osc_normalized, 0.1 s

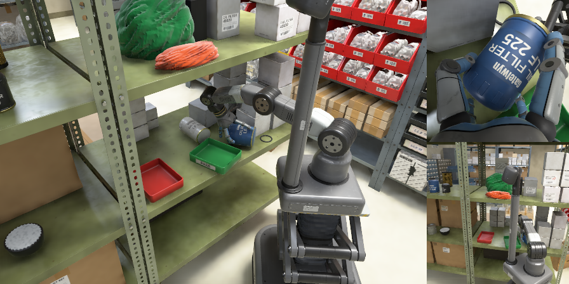R 317 345 52, 9 -51 -85, -94 25 -24, 85, tips 0 -51 123, 89 0 114, 0 47 123, -84 0 118. Camera -916 351 861, 82 6 -57, 8 -100 0

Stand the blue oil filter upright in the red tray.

[-0.011, -0.021, 0.041, 0.014, 0.028, 0.000, -0.11, 0.000, 0.000, 0.000, 0.000, 0.000, 0.000, 0.000, 0.000, 0.000, 0.000, 0.000, 0.000]
